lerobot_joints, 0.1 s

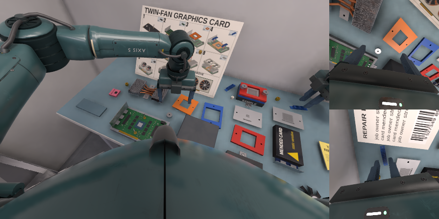R joints 63 71 -67 64 83 -84 86, 449 -583 44, 0 -1 -100, -100 9 0, 26. L joints 91 7 -98 87 -89 81 -106, 434 -39 82, 1 0 -100, -10 -99 0, 99. Torso joints 359. Base. Head 0 54. Camera 102 0 475, 58 0 -81, 0 -100 0
{"right_j1.pos": 63.2, "right_j2.pos": 71.5, "right_j3.pos": -67.4, "right_j4.pos": 64.1, "right_j5.pos": 83.4, "right_j6.pos": -83.5, "right_j7.pos": 86.3, "right_grip.pos": 23, "left_j1.pos": 90.6, "left_j2.pos": 7.5, "left_j3.pos": -98.4, "left_j4.pos": 87.3, "left_j5.pos": -89.3, "left_j6.pos": 81.5, "left_j7.pos": -106.2, "left_grip.pos": 90, "t1.pos": 359.2, "forward.pos": 0.0, "left.pos": 0.0, "turn_left.pos": 0.0, "pan.pos": 0.0, "tilt.pos": 54.4}

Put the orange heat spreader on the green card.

{"right_j1.pos": 63.3, "right_j2.pos": 71.4, "right_j3.pos": -67.4, "right_j4.pos": 64.1, "right_j5.pos": 83.5, "right_j6.pos": -83.5, "right_j7.pos": 86.3, "right_grip.pos": 23, "left_j1.pos": 89.8, "left_j2.pos": 4.1, "left_j3.pos": -98.3, "left_j4.pos": 82.0, "left_j5.pos": -89.2, "left_j6.pos": 81.4, "left_j7.pos": -116.1, "left_grip.pos": 94, "t1.pos": 359.2, "forward.pos": 0.1, "left.pos": 0.0, "turn_left.pos": 0.0, "pan.pos": 0.0, "tilt.pos": 54.4}
